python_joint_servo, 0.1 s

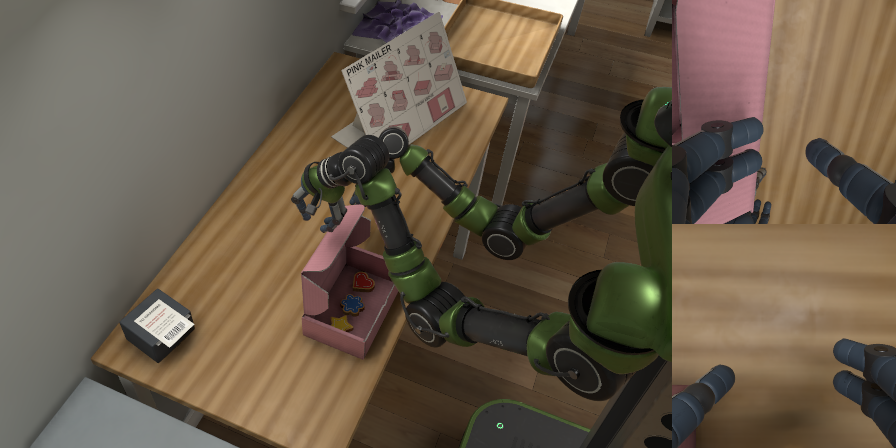R joints 7 28 92 43 -104 87, 674 -213 863, 34 0 -94, 9 -99 4, 64, tips 0 -41 145, 12 40 147, -12 40 147. L joints -24 46 99 -19 -99 -165, 664 9 1070, 14 -1 -99, 99 3 14, 28, tips 0 23 145, 12 -22 147, -12 -21 146. Torso joints 516. Base. Camera 219 888 2156, 28 -61 -75, -91 -42 0
right.servo_j([0.116, 0.480, 1.603, 0.743, -1.823, 1.517])
right.gripper.move(0.064)
right.move_thumb(0.000, -0.041, 0.145)
right.move_index(0.012, 0.040, 0.147)
right.move_middle(-0.012, 0.040, 0.147)
left.servo_j([-0.416, 0.802, 1.729, -0.326, -1.729, -2.879])
left.gripper.move(0.028)
left.move_thumb(0.000, 0.023, 0.145)
left.move_index(0.012, -0.022, 0.147)
left.move_middle(-0.012, -0.021, 0.146)
torso.move(0.516)
base.move(0.000, 0.000, 0.000)

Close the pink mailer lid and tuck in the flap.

right.gripper.move(0.062)
right.move_thumb(0.000, -0.038, 0.145)
right.move_index(0.012, 0.038, 0.147)
right.move_middle(-0.012, 0.038, 0.147)
left.servo_j([-0.412, 0.806, 1.704, -0.307, -1.758, -2.884])
left.move_index(0.012, -0.021, 0.146)
left.move_middle(-0.012, -0.022, 0.146)
